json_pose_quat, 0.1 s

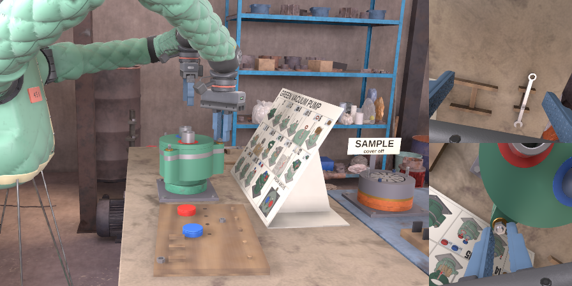R 666 -180 149, 0 0 -100, -78 62 0, 17. L 593 121 207, 0 0 -100, -6 100 0, 110. Camera 508 -1324 389, 12 97 -22, 99 -11 3
{"right": {"position": [0.666, -0.180, 0.149], "rotation": [0.000, 0.434, -0.901, 0.001], "gripper": 0.017}, "left": {"position": [0.593, 0.121, 0.207], "rotation": [0.001, -0.030, 1.000, 0.000], "gripper": 0.110}}

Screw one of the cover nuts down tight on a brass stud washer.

{"right": {"position": [0.665, -0.179, 0.149], "rotation": [0.000, 0.529, -0.849, 0.000], "gripper": 0.008}, "left": {"position": [0.593, 0.121, 0.206]}}
